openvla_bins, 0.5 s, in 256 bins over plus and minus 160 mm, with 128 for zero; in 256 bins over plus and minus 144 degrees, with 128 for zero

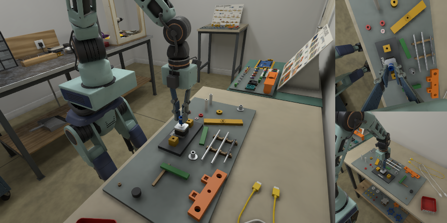R 47 15 657, 7 84 53, 84 23 -48, 18. Base. Camera 475, -7 -84 -53

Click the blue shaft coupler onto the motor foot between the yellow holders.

128 133 131 128 128 128 0 128 128 128
